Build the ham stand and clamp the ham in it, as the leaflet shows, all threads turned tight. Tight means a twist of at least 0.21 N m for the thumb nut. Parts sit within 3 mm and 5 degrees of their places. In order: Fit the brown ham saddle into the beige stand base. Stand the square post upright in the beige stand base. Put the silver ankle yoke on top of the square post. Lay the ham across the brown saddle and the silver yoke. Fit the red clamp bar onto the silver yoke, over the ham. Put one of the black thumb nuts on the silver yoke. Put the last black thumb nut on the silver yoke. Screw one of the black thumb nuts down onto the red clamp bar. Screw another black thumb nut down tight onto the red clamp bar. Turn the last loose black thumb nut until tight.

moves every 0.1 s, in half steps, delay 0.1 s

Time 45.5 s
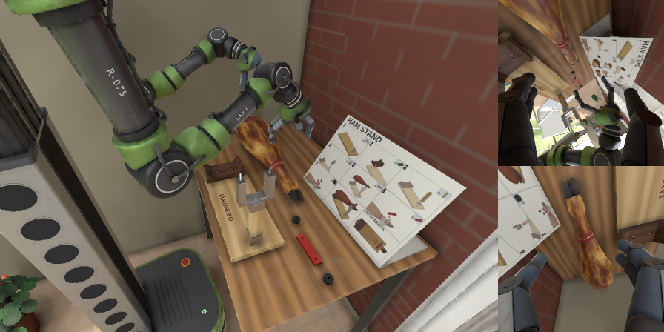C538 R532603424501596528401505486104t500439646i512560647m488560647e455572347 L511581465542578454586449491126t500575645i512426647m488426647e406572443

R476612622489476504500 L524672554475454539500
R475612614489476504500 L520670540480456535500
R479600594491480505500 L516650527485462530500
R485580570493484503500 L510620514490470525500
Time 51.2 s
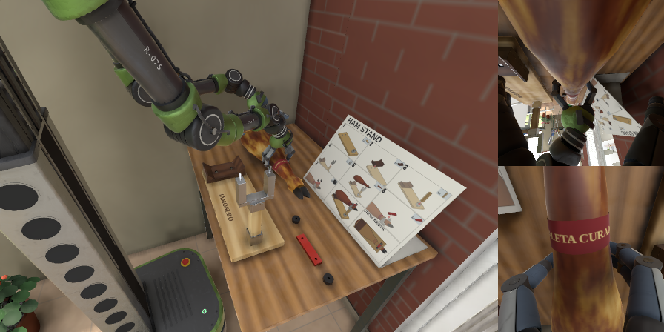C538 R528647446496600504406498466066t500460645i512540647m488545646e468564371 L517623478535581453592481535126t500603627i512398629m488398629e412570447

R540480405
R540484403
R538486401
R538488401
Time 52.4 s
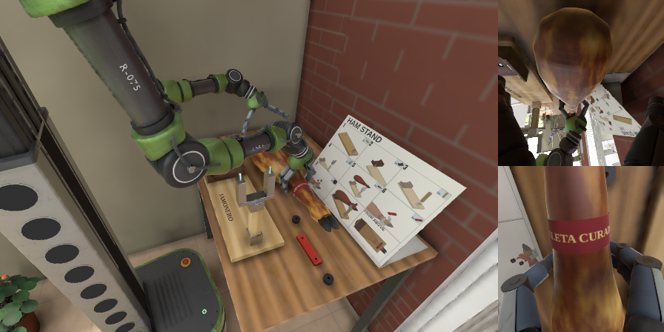C538 R541645412497600501406497466066t500460645i512540647m488545646e462571351 L517623478535581453592481535126t500603627i512398629m488398629e412570447

hold
hold
hold
hold
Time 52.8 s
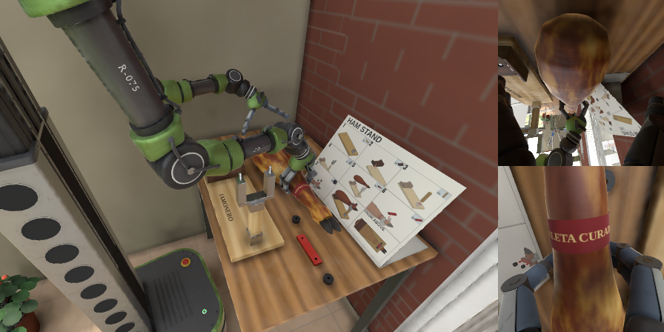C538 R541645410497600501406497466066t500460645i512540647m488545646e461571350 L517623478535581453592481535126t500603627i512398629m488398629e412570447

L498512500
L498528502502500498500
L497552504503502496500
L497572504503502496500
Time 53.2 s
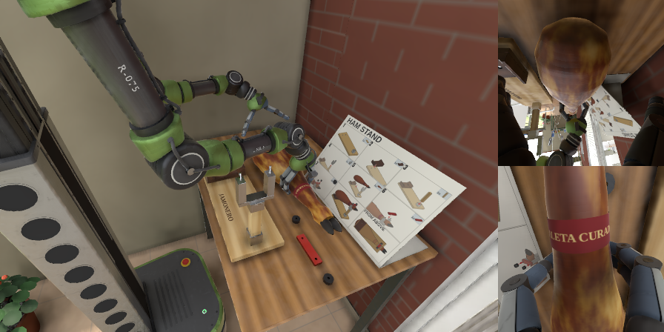C538 R542645410497600501406497466066t500460645i512540647m488545646e461571350 L517625478535581453592481535126t500603627i512398629m488398629e412570448

L497584504503502496500
L497588504t500495503i500505503m500505503
L495580503504500499500t500487509i500513508m500513508
L496570501m500512507
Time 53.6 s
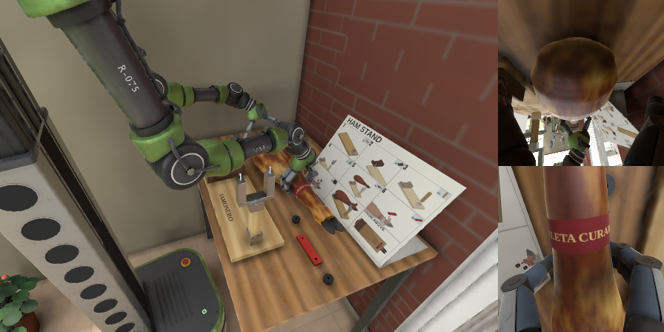C538 R542645410497600500406497466066t500460645i512540647m488545646e461571350 L517638478535581454592479533126t500600629i512401631m488401631e415569450

L496552501t500489507i500511507m500510506
L496538499t500490507i500510507m500509506
L498522500t500487508i500513508m500513508
Lt500489507i500513508m500513508
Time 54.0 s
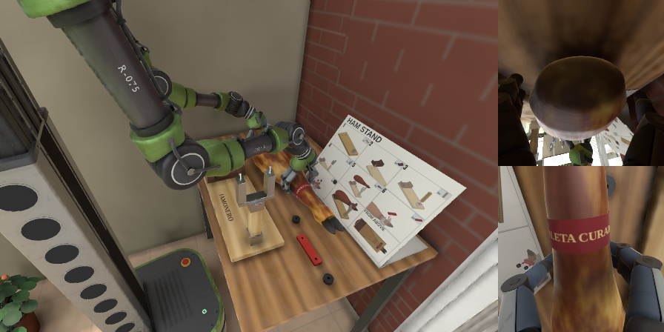C538 R542645409497600500406497466066t500460645i512540647m488545646e462571350 L517646479536582455592478533126t500586639i512415640m488414640e418567452

Lt500488505i500513505m500512506
Lt500494502i500512503m500499500
Lt500495502i500503501m500506502
Lt500481506i500509503m500518506
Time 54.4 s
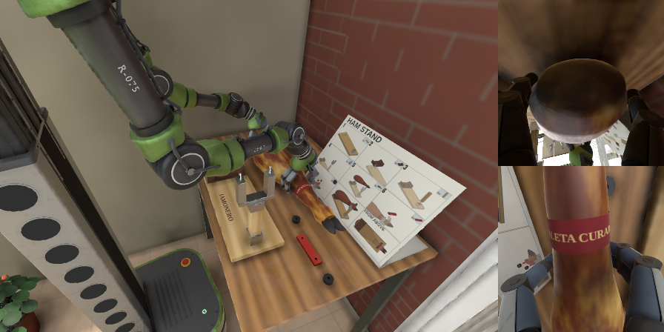C538 R542644409497600500406497466066t500460645i512540647m488545646e462571350 L517647479536582455592478533126t500578643i512431647m488418643e419567453

R495494505 L496500497t500468508i500519505m500529508
R495494507 L497502495t500464508i500522505m500531509
R494496509 L497502491t500460508i500525504m500536510
R492492511 L500502490498500500500t500460508i500524504m500536510
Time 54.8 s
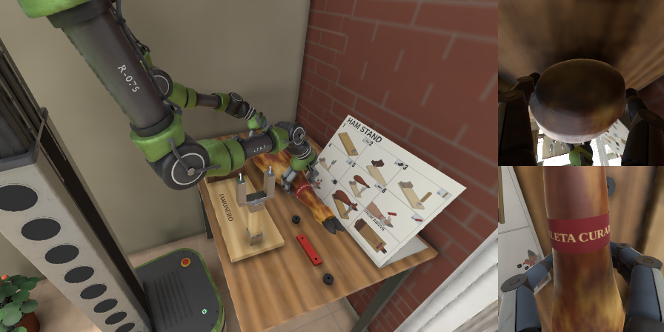C538 R542644409497600500406497466066t500460645i512540647m488545646e462571350 L517647479536582455592478533126t500575644i512434649m488420643e418567452

R492482511500498498500 L498496489
R490468513498498498500 L497490491494500499500
R488444512495498495500 L494476489490500496500
R486418512491498494500 L492458487485502495500
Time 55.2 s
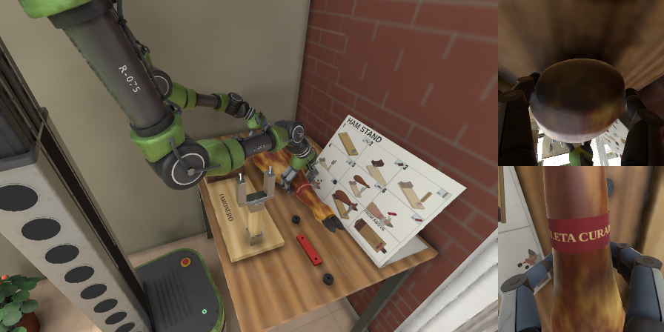C538 R542643409497600498406497466066t500460645i512540647m488545647e461571350 L517647479536582455592478534126t500575645i512434649m488420644e418567452

R480384509485498492500 L488434484481502493500
R474356508482500489500 L485414481477502490500
R463344504478500488500 L474410473473502490500
R451342502478500488500 L465410468471502489500
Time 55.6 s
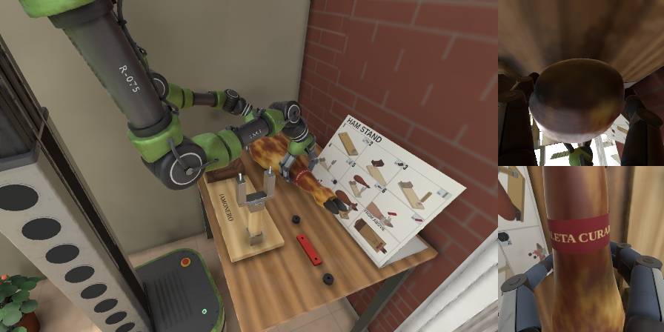C538 R540628409501599489406497466066t500460645i512540647m488545647e459571350 L514640478539576448591479537126t500574645i512433648m488419644e414569451

R439346498477498490500 L453414462471504489500
R426354492477498490500 L443418454471504489500
R415366486477498490500 L430426446471504489500
R406380481477500490500 L421436440473504490500
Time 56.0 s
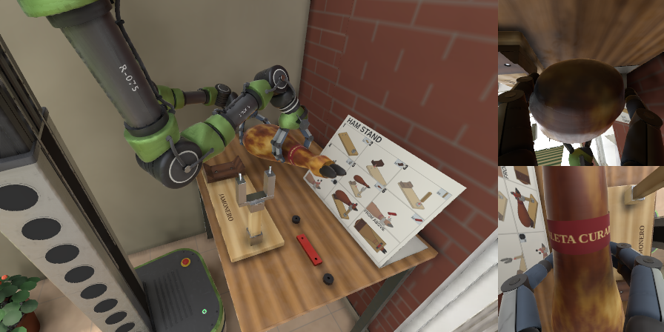C538 R531606407505597475406497466066t500460645i512540647m488545647e457572351 L507629473543566438589480540126t500574645i512433648m488419644e406571446

R397398475479500491500 L413448435475504490500
R391414472481498491500 L408458432477504490500
R388434468483498493500 L404472428479504491500
R388452464485498493500 L402482427481504493500
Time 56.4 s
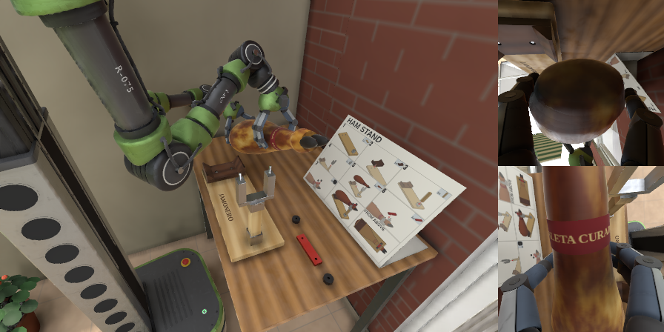C538 R517592402510593463406497467066t500460645i512540647m488545647e453572349 L493624465546556431588481543126t500574645i512433648m488419643e395573437

R391476462489500494500 L404496428485504493500
R399494461491500494500 L412506433487504494500
R412510466 L424514441
R430518472 L439516452492504497500
